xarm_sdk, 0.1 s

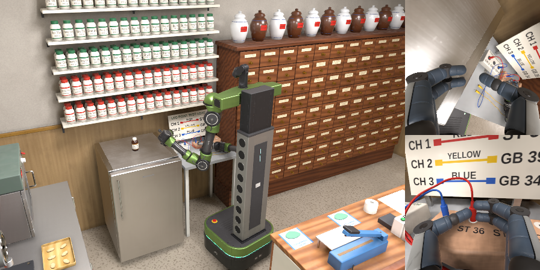R 620 -66 59, 100 1 3, 1 -100 6, 3, tips 0 -10 127, 12 10 130, -12 11 130. L 496 359 214, 65 -24 -73, 26 -83 50, 21, tips 0 20 130, 12 -18 130, -12 -18 131. Base. Camera -1659 1605 1385, 73 -54 -41, -60 -80 0
right.set_servo_cartesian([620.5, -65.5, 58.5, 64.7, -86.1, 115.7])
right.set_gripper_position(22)
right.move_thumb(0.0, -9.7, 126.7)
right.move_index(11.5, 10.1, 130.3)
right.move_middle(-11.5, 11.2, 130.3)
left.set_servo_cartesian([495.6, 359.0, 214.0, 145.6, -28.2, 35.3])
left.set_gripper_position(140)
left.move_thumb(0.0, 19.6, 129.6)
left.move_index(11.5, -18.4, 130.3)
left.move_middle(-11.5, -18.1, 130.6)
base.move(0.0, 0.0, 0.0)

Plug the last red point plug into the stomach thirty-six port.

right.set_servo_cartesian([619.6, -66.0, 57.7, 51.6, -86.4, 128.7])
right.set_gripper_position(0)
right.move_thumb(0.0, 1.2, 119.4)
right.move_index(11.5, -0.7, 123.4)
right.move_middle(-11.5, -0.7, 123.5)
left.set_servo_cartesian([496.2, 359.1, 214.2, 145.6, -28.2, 35.3])
left.set_gripper_position(138)
left.move_thumb(0.0, 19.8, 129.6)
left.move_index(11.5, -19.0, 130.7)
left.move_middle(-11.5, -18.4, 130.8)
base.move(0.1, 0.1, 0.0)
